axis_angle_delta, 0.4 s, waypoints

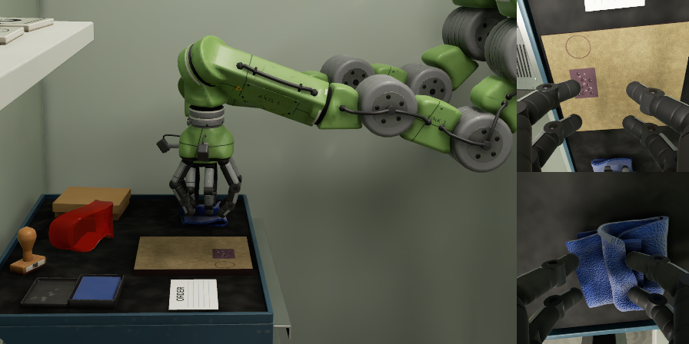R 652 -8 40, -1 0 -100, 0 -100 0, 40, tips 18 -28 147, 18 28 147, -18 32 146, -18 -28 146. L 618 230 108, 0 -9 -100, 100 0 0, 40, tips 18 28 146, 18 -28 146, -18 -28 147, -18 28 147. Camera 483 1643 518, 3 -97 -24, -100 -4 2

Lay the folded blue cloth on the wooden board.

right position: 0.0 1.1 1.6; gripper: 4.0; thumb: 0.0 -0.1 0.0; index: 0.0 0.0 0.0; middle: 0.0 -0.3 0.0; ring: 0.0 0.0 0.0
left position: 0.6 -3.3 0.2; rotation: 0.05 -0.08 -1.00 15.9; thumb: 0.0 0.0 0.0; index: 0.0 0.0 0.0; middle: 0.0 0.0 0.0; ring: 0.0 0.0 0.0
